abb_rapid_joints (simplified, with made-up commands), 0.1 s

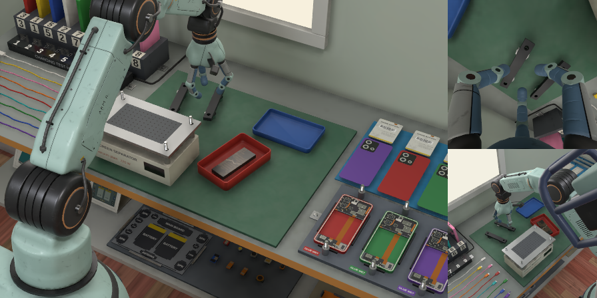R joints -5 38 74 -2 59 -100, 581 54 89, 1 -1 -100, -29 96 -1, 45, tips 0 -31 146, 26 15 146, -26 15 146. Torso joints 236. Base. Camera -679 -787 1222, 63 40 -66, 52 -85 -2
MoveAbsJ [-5.4,37.5,74.0,-1.7,58.6,-100.5], v10, fine, tool0;
g_MoveTo 45.1;
Set_thumb [0.0,-30.8,146.3];
Set_index [26.4,15.3,146.4];
Set_middle [-26.3,14.9,146.4];
Set_torso [235.6];
Set_base [0.0,0.0,0.0];

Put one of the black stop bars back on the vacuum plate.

MoveAbsJ [-5.3,40.0,71.4,-1.2,58.8,-101.2], v150, fine, tool0;
g_MoveTo 46.2;
Set_thumb [0.0,-31.1,146.4];
Set_index [26.4,15.8,146.6];
Set_middle [-26.8,15.1,146.5];
Set_base [0.0,-0.1,0.0];
